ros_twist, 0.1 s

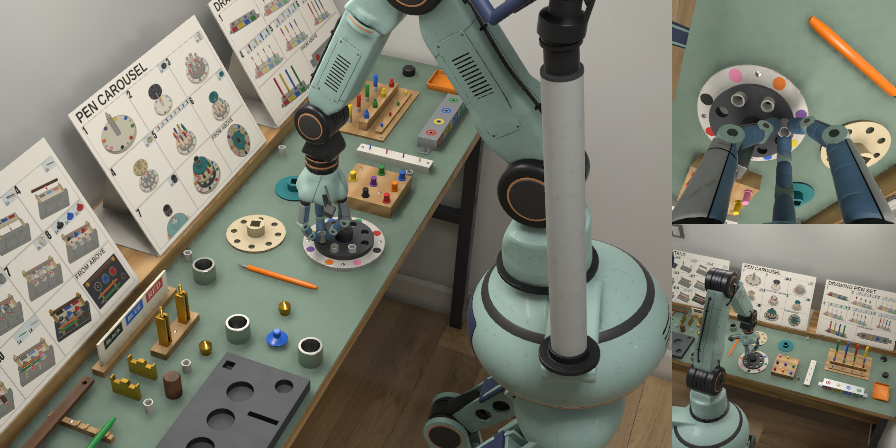R 353 -86 44, 0 0 -100, 99 -12 0, 10, tips 0 -12 146, 11 7 146, -11 7 146. Base. Camera -34 1311 1187, 20 -77 -61, -97 -25 0

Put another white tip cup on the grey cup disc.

twist: {linear: {x: 0.001, y: 0.000, z: -0.014}, angular: {x: 0.00, y: 0.00, z: 0.00}}
gripper: {position: 0.000}
thumb: {thumb_x: 0.000, thumb_y: 0.000, thumb_z: 0.000}
index: {index_x: 0.000, index_y: 0.000, index_z: 0.000}
middle: {middle_x: 0.000, middle_y: 0.000, middle_z: 0.000}
cmd_vel: {linear: {x: 0.000, y: 0.000}, angular: {z: 0.00}}
